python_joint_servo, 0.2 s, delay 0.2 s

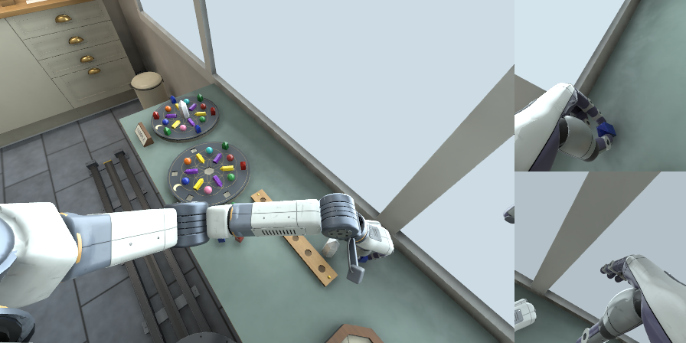R joints 93 20 -65 84 57 -97 54, 641 -63 395, 0 0 -100, 100 0 0, 96, tips 15 -12 123, 21 106 124, 4 106 125, -13 107 122, -28 104 102. L joints 36 12 -42 85 30 -63 3, 606 2 30, 5 -4 -100, -79 61 -7, 6, tips 15 -30 124, 16 -59 125, 7 -44 71, -9 -40 63, -21 -39 57. Torso joints 719. Camera 276 11 632, 35 49 -79, 81 -59 -1
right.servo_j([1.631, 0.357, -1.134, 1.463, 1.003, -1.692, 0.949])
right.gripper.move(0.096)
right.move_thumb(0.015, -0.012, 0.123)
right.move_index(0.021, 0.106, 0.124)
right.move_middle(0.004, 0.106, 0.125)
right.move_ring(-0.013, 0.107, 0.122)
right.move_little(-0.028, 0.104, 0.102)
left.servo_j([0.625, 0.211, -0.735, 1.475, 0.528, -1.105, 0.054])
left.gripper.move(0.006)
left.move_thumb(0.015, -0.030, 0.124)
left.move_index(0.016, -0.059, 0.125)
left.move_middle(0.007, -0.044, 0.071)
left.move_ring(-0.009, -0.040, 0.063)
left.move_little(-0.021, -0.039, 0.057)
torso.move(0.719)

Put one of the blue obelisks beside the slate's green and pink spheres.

left.servo_j([0.659, 0.234, -0.707, 1.586, 0.540, -1.227, 0.105])
left.gripper.move(0.000)
left.move_thumb(0.016, -0.038, 0.123)
left.move_index(0.017, -0.051, 0.124)
left.move_middle(0.007, -0.044, 0.067)
left.move_ring(-0.009, -0.040, 0.060)
left.move_little(-0.021, -0.040, 0.055)
